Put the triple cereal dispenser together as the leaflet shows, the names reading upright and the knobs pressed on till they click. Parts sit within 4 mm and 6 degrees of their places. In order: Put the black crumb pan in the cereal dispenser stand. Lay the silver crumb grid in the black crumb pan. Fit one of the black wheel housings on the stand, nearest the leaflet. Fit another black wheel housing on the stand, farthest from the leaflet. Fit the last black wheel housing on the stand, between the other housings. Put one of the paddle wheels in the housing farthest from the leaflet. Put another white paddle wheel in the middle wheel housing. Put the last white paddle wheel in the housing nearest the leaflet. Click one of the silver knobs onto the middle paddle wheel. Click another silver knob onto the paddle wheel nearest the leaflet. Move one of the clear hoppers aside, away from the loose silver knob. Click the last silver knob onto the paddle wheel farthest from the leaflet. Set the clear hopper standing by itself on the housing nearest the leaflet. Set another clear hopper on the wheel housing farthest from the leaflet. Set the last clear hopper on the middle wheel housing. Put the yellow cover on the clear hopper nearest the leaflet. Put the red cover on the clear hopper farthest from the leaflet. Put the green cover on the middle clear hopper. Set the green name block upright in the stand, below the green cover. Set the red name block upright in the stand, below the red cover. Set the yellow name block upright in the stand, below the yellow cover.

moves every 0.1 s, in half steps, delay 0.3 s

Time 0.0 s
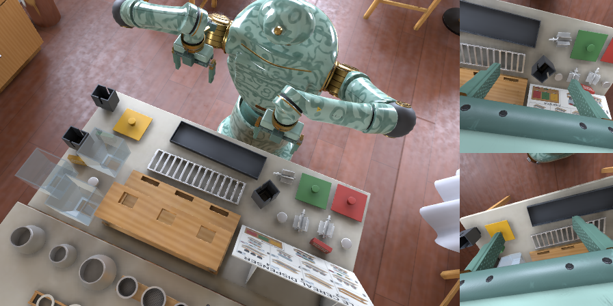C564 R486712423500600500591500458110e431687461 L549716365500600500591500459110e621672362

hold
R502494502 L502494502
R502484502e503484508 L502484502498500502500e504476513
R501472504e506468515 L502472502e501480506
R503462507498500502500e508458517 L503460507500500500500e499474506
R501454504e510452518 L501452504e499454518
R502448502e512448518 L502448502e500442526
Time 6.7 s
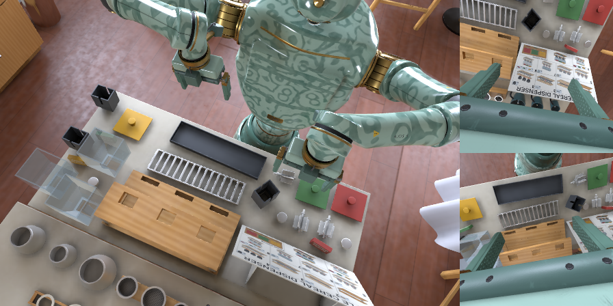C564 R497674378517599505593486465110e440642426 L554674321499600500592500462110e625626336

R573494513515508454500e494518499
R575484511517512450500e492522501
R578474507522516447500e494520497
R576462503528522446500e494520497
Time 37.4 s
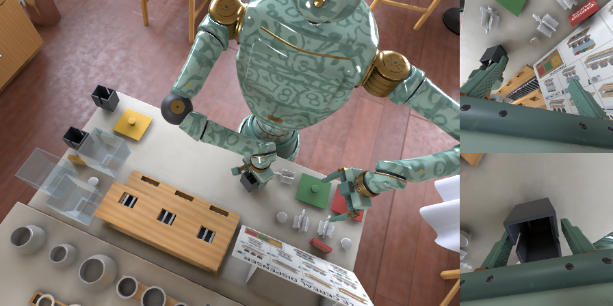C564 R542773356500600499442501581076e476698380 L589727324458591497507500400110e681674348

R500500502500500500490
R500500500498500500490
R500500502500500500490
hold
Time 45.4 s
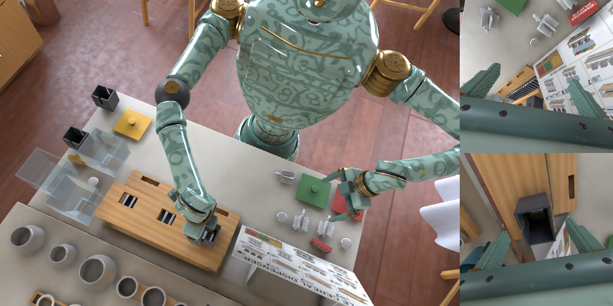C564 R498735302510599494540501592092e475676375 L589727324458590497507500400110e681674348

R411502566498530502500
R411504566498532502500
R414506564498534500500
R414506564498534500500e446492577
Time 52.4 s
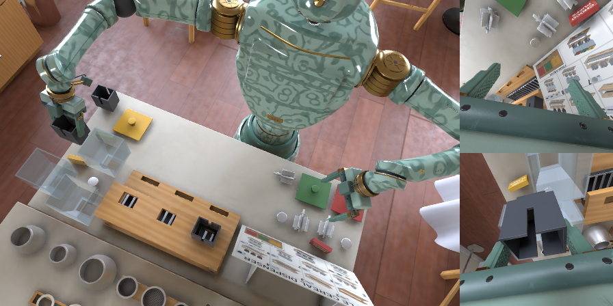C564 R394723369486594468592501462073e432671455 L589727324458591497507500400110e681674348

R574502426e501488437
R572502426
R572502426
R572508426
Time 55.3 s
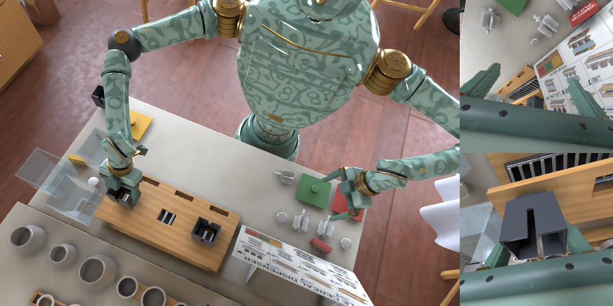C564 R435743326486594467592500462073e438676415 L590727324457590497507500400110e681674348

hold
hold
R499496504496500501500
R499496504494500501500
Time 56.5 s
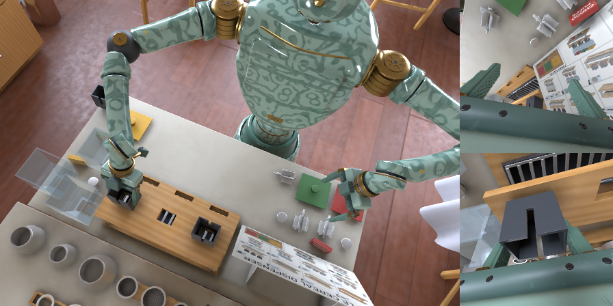C564 R434747326486592464592499462073e438678416 L589727324458591497507500400110e681674348

hold
R500502502500500500519
hold
hold
hold
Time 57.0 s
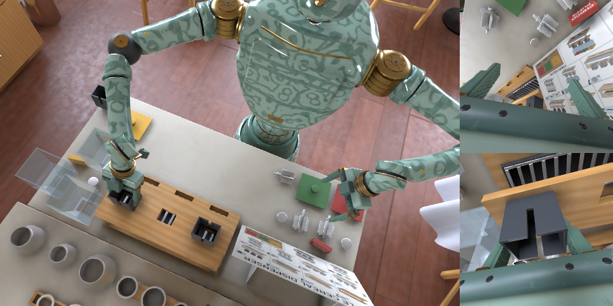C564 R434749326486592464592499462073e438679416 L589727324458591497507500400110e681674348

hold
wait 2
R505474509
R510448518
R509428522
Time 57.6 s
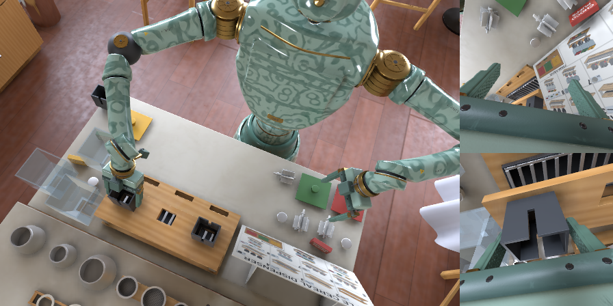C564 R434749326486592464592499462092e438679416 L589727324458591497507500400110e681674348

R504422525
R492440541504500499500
R479468562506500499500
R470494580508500497500e486488567
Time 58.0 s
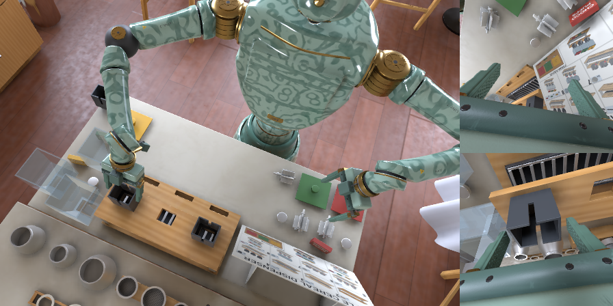C564 R436740329486592464592499462092e436675420 L589727324458591497507500400110e681674348

R464510596511498496500
R463520602511498496500
R463526602513498496500
R463526602513498496500
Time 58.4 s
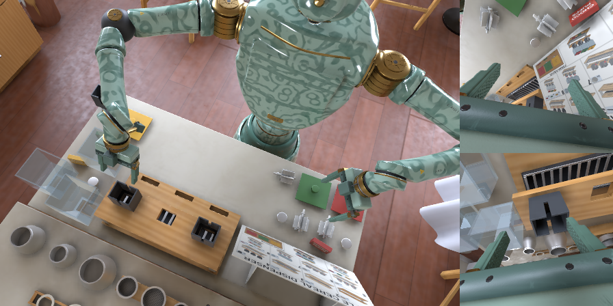C564 R432732341487594467592500462092e433671432 L589727324458590497507500400110e681674348

R463526602513498496500
R463526602511498496500
R463526600511500496500
R463526598513500496500
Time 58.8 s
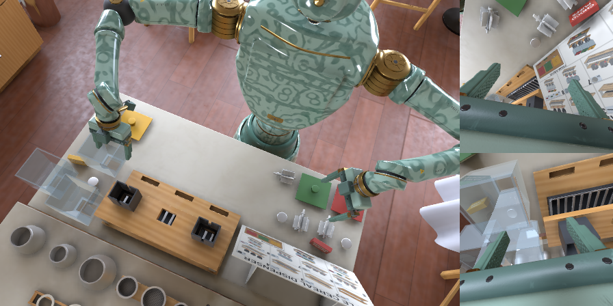C564 R423737363490596475593500464092e432672449 L589727324458591497507500400110e681674348

R463526598513498496500
R463526600511498496500
R463526600511498496500
R463524598511498496500
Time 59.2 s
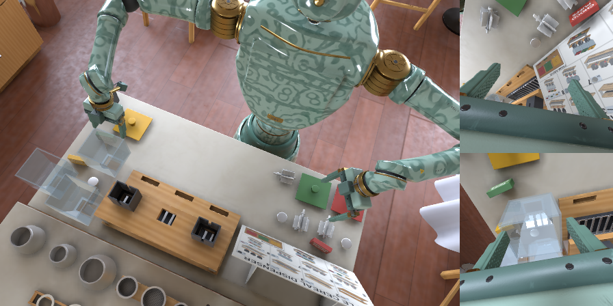C564 R414742384493598483593500464092e434673464 L589727324458590497507500400110e681674348

R463524598513498496500
R463524598513498496500
R464526596511498496500e514504530
R464530594508500497500
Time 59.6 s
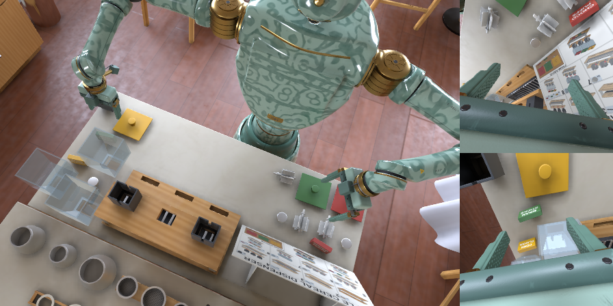C564 R406748406497599490594500466092e438673475 L589727324458591497507500400110e681674348

R467532584506500499500
R479532562
R489530533502500500500
R494518513
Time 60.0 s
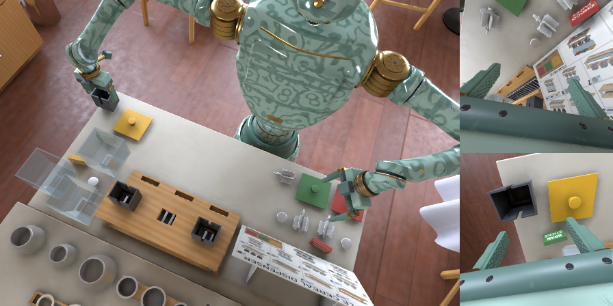C564 R398755427500600498595499467092e440674481 L589727324458591497507500400110e681674348

R497506504
hold
hold
R502524500
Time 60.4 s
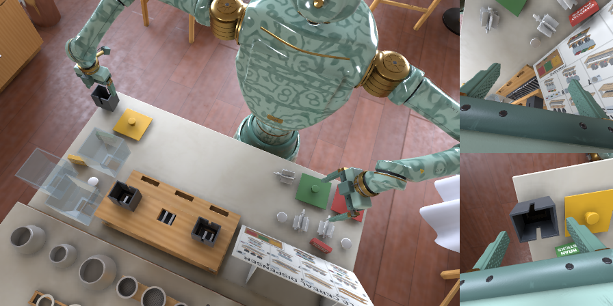C564 R394761436500600500595500468092e441674482 L589727324458591497507500400110e681674348

R500548500500502500500
R500554500
R500548502500502502500
R500528502
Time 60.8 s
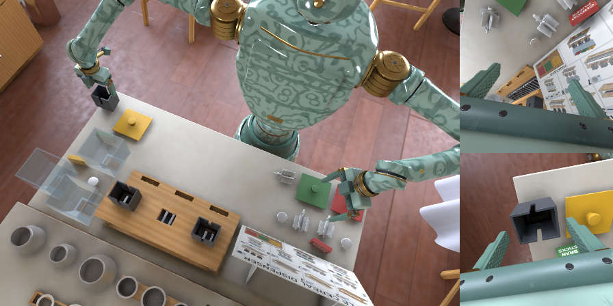C564 R394763436500600500595500468092e440674481 L589727324458591497507500400110e681674348

hold
hold
R500498500500500500460
R500498500500500500460
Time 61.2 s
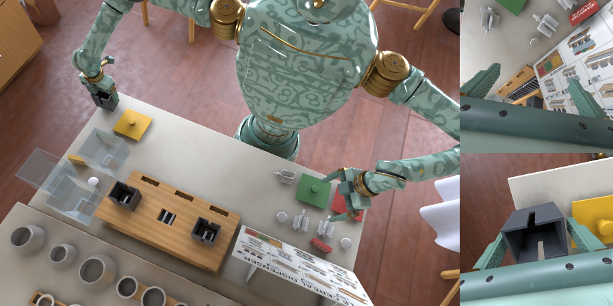C564 R394773436499600500594501466092e438675476 L589727324458591497507500400110e681674348

R500498500500500500460
R500498500500500500490
R500498500500500500490
R500498500500500500490
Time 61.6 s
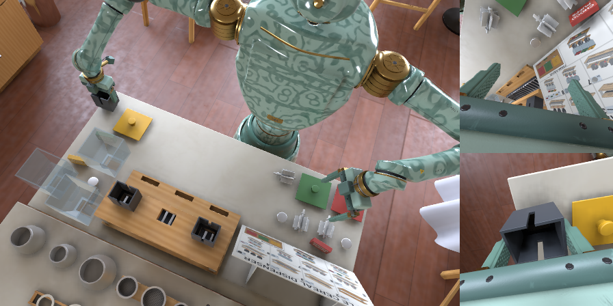C564 R394773436499600500594501466073e438675476 L589727324458591497507500400110e681674348

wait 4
R502472500
R502440500
R500412500e520490543
R500398498e522494542
R505394493500500500500e520492531
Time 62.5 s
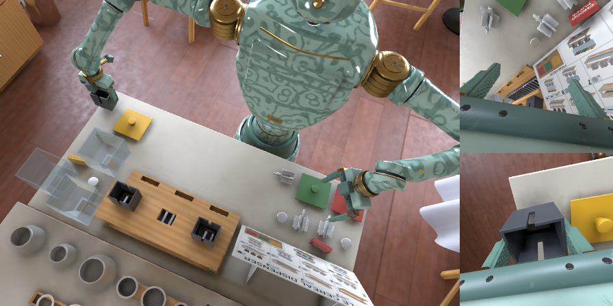C564 R394769436499600500594501466073e439675478 L589727324458591497507500400110e681674348

R511398481e513492520
R525412457e502496502
R538428433
R548448418
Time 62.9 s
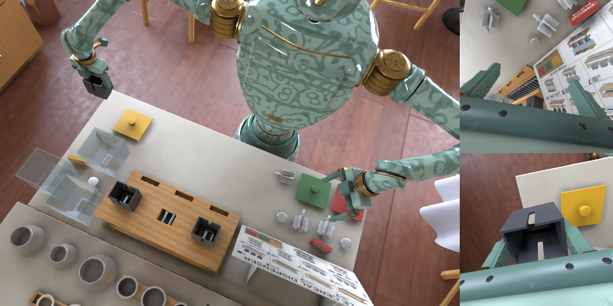C564 R395747435499600500594501466073e443673486 L589727324458591497507500400110e681673348

R554464411
R554474407
R554480407
R556484407500502500500
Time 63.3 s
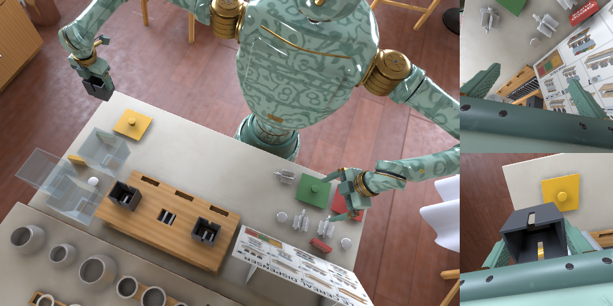C564 R404733420499600500594501466073e442671484 L589727324458591497507500400110e681674348

R556484405
R556484407
R556484407498500498500
R554482407
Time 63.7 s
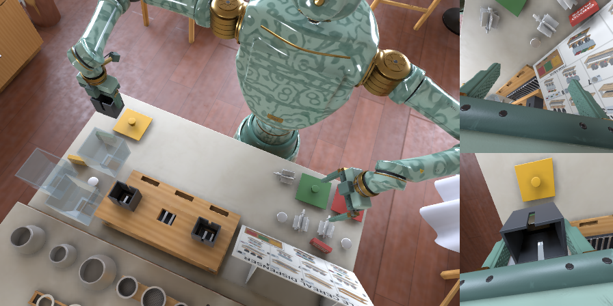C564 R416729400499600501594501465073e436671472 L589727324458591497507500400110e681674348

R554482407e489490409
R554484407500502500500
R554482407
R554484409
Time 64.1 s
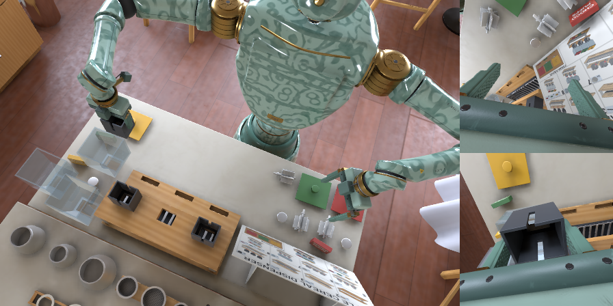C564 R428725379500600500594500465073e432672454 L589727324458591497507500400110e681674348

R554484409
R554484407
R554482405498500500500
R554484407498502500500
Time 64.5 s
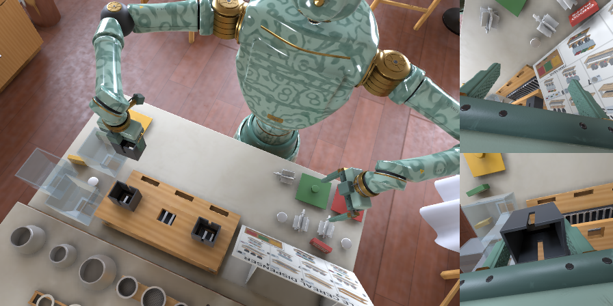C564 R441722359500600501593500464073e433670433 L589727324458591497507500400110e681674348

R554486409
R554488407
R554496407
R551516413
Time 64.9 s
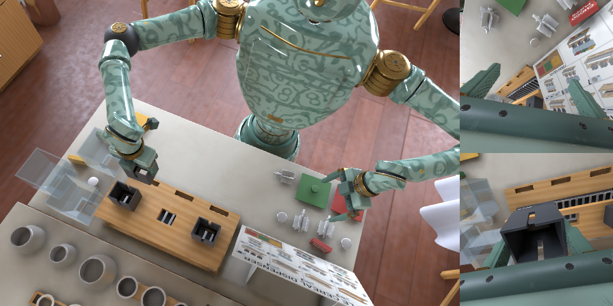C564 R453718338500600501593500463073e439667412 L589727324458591497507500400110e681674348

R546540422
R527572453
R508590485498502500500
R498582502
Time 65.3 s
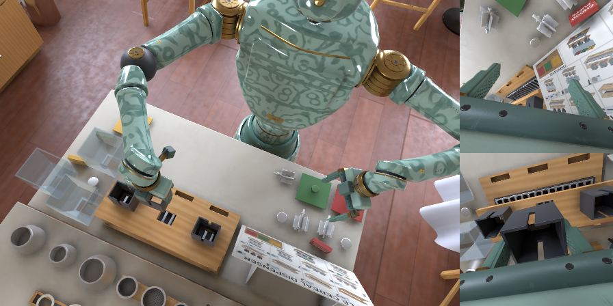C564 R465720318500600501593500463073e453667392 L589727324458591497507500400110e681674348

R495560503498500500500
R498532502
hold
hold
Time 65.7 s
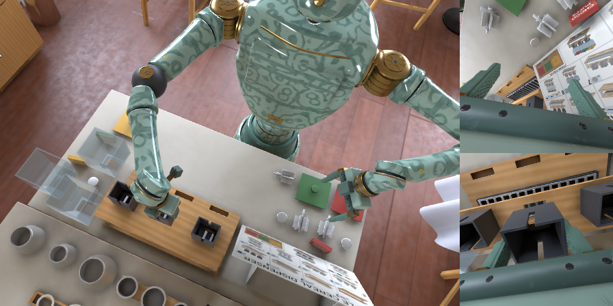C564 R468737314501600501593500462073e459676386 L589727324458591497507500400110e681674348

hold
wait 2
R499500504
hold
R498498502
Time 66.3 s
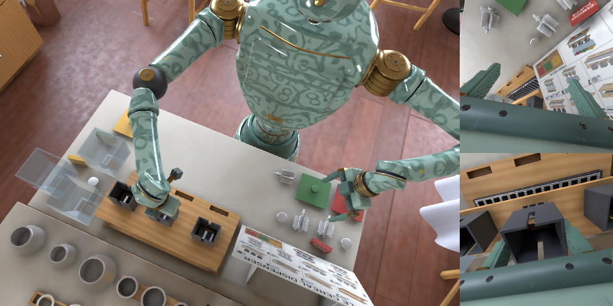C564 R467740314500600500593500462073e459679386 L589727324458591497507500400110e681674348

hold
hold
R504504503500502500500
R505510505500504500500
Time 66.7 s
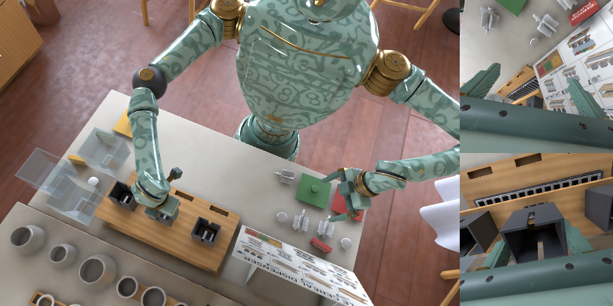C564 R467740314500600500593500462073e459679387 L589727324458591497507500400110e681674348

R503508505500504500500
R502504502
R502506502
R500514500
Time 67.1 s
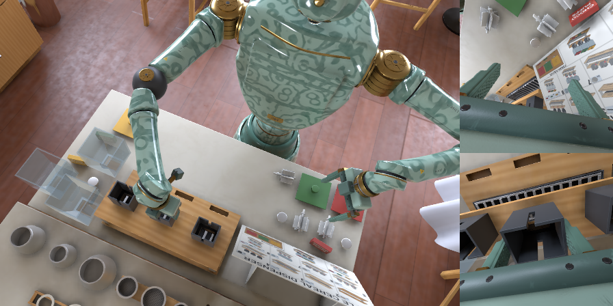C564 R468741315500600500592500461073e459679387 L589727324458591497507500400110e681674348

R500520500
R500524502
R500526502
R500524502
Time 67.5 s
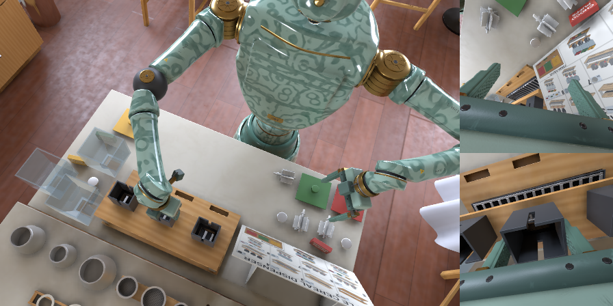C564 R468744315501600500592500460073e459681387 L589727324458591497507500400110e681674348

R500514502
hold
hold
R500502502500500498518
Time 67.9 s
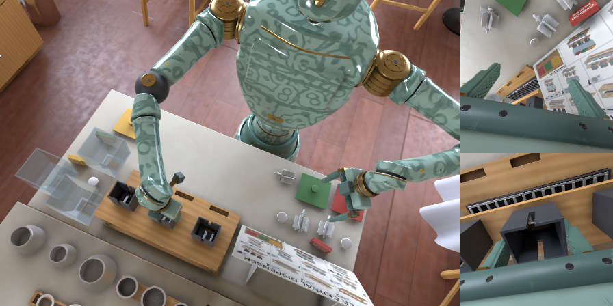C564 R468749315500600500592500460073e459684387 L589727324458591497507500400110e681674348

hold
R500500500500500500500
hold
hold
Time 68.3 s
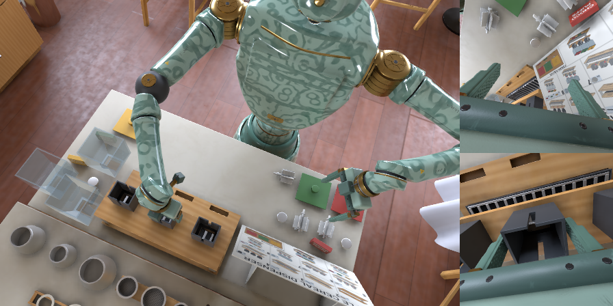C564 R468750315501600500592499460091e459684387 L589727324458591497507500400110e681674348

hold
R500470502
R500438502
R502418502500498500500
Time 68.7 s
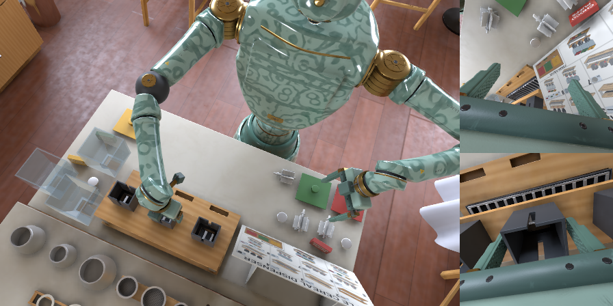C564 R468750315501600500592500460091e460684387 L589727324458591497507500400110e681674348

R508416503500494500460
R538444516500486500460
R572480533502476500460e488482510
R597510545502462500487e490498511
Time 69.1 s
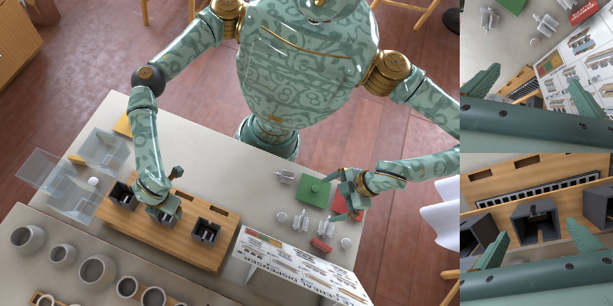C564 R468736315500600500592499461091e458678388 L589727324458591497507500400110e681674348

R610526549500450498500
R616536551500444498500
R616538551500444500500
R616540551502444498500
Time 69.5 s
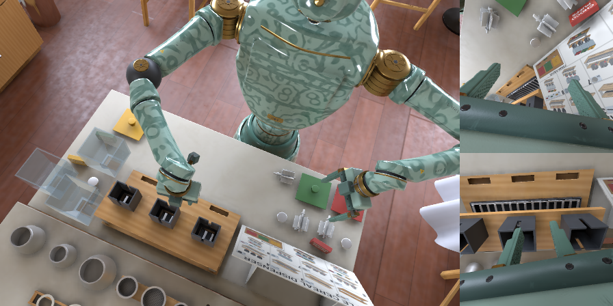C564 R485733322500600500599500483043e455674389 L589727324458591497507500400110e681674348

R614540551502444498500
R614540551500444498500
R614538551500444498500
R614538549500444500500
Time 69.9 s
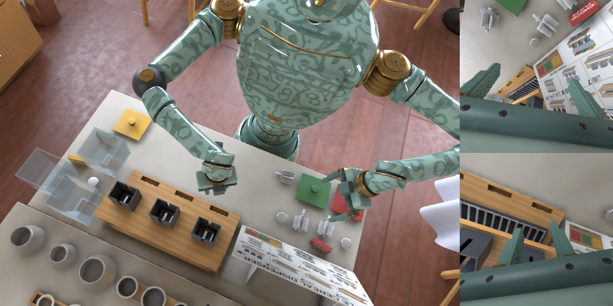C564 R510742334500600500597500525043e458680387 L589727324458591497507500400110e681674348

R612538549500444500500
R612538551500444498500
R612538549500444498500
R612540549500444498500e586548480
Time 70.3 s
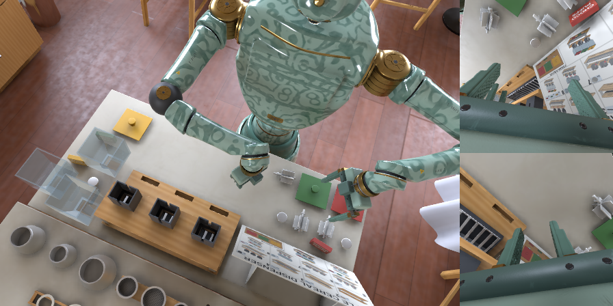C564 R535750345500600500577500564043e469687380 L589727324458591497507500400110e681674348

R608542548498448498500e589550489
R602550545498456500500e587550497
R589556539500466500500
R555558526500480498500
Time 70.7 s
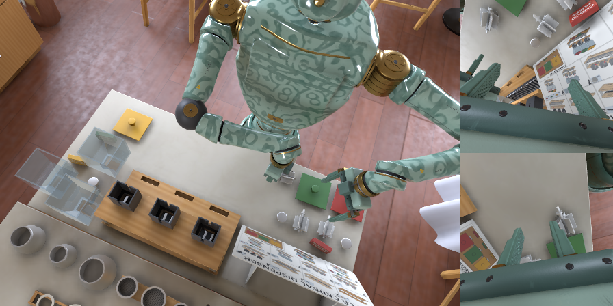C564 R559759356500600501543500590043e487696375 L589727324458591497507500400110e681674348

R521550511
R502530502
R498510500500500500500
hold
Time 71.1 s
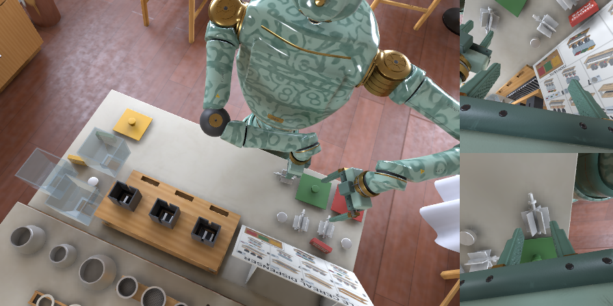C564 R575772363500600500523500597043e503706376 L590727324458591497507500400110e681674348

hold
R500512498
R502524498498502500500
R504526499
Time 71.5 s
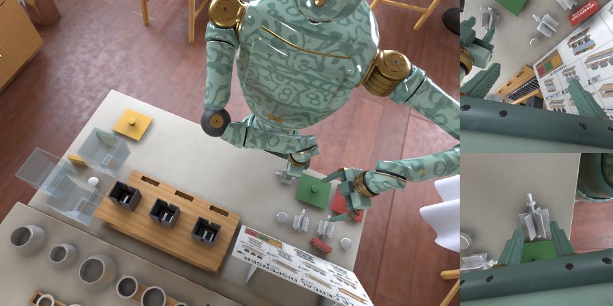C564 R575774363500600500522500597043e504709377 L589727324458591497507500400110e681674348

R502520498500502500500
R500512500500502500500
hold
hold
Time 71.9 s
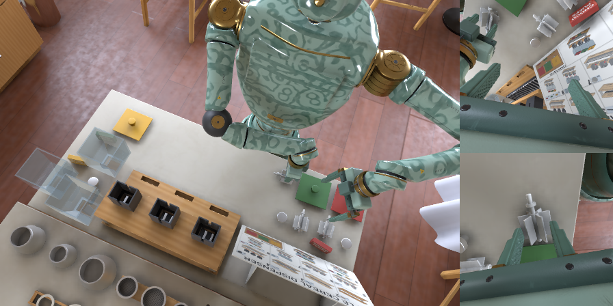C564 R576779363500600500523500597043e505711378 L589727324458591497507500400110e681674348

R502498500500500500460
R500498500500500500460
R500500500500500500460
hold
hold
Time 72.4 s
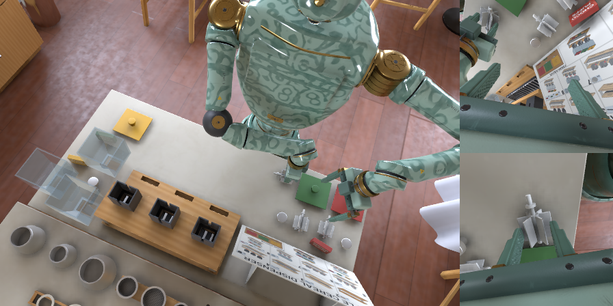C564 R576780362500600500524500597043e506712379 L589727324458591497507500400110e681674348

hold
R500498502500500500462
hold
hold
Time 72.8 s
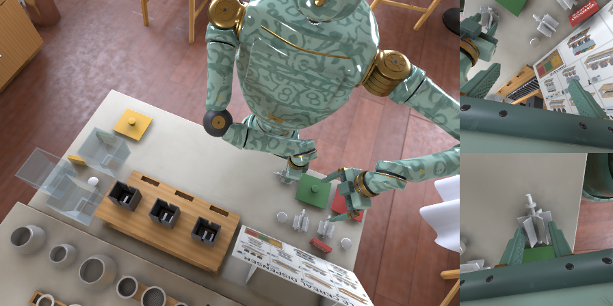C564 R576780362500600500524500597028e506712379 L589727324458591497507500400110e681674348

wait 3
R494474499
R482448495
R453444489500504500500
R422450482500510500500
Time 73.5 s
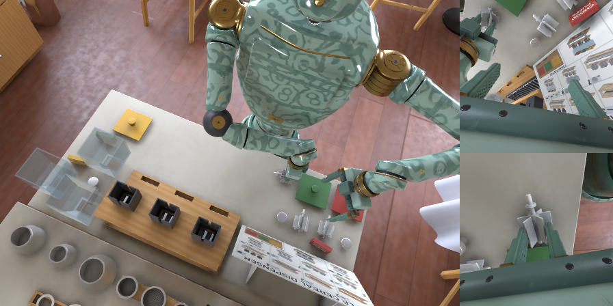C564 R576779363500600500524500597028e506712379 L589727324458591497507500400110e681674348

R404454478500520500500
R402456479502528500500
R404458480502532500500
R404460478502536502500e422468525
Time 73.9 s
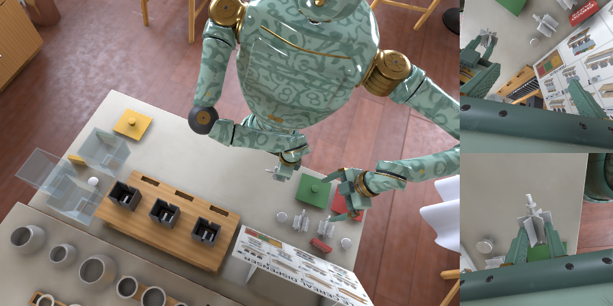C564 R563767359500600499529501596028e495705376 L589727324458590497507500400110e681674348

R404460478502538502500e425468527
R404460480500538500500
R404462480500538500500
R404460478502538500500
